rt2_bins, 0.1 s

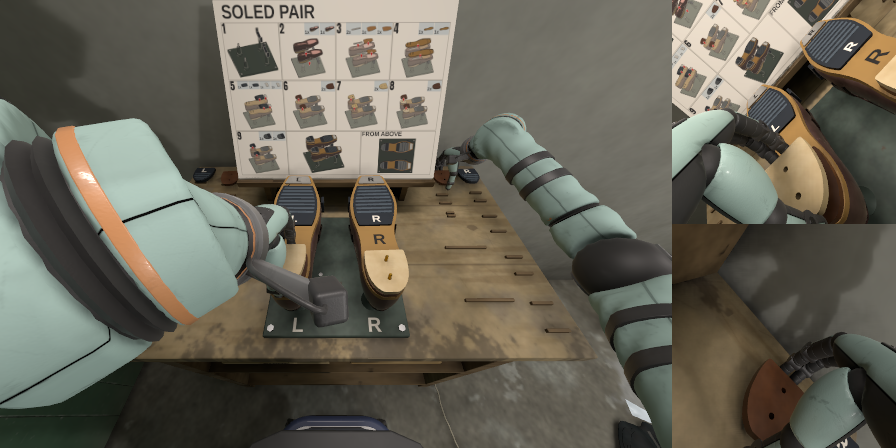R 756 -308 15, 0 0 -100, 100 6 0, 68, tips 13 -1 104, 18 80 105, 4 80 105. L 379 66 177, 0 -1 -100, -100 0 0, 55, tips 13 -5 105, 18 -72 106, 4 -72 105. Base. Head 0 33. Camera 236 -1 421, 65 0 -76, 0 -100 0

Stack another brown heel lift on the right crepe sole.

0 128 128 128 128 128 128 44 128 130 128 128 126 128 128 127 128 128 128 127 128 128 128 128 128 128 128 128 128 128 128 128 128 128 128 128 128 128
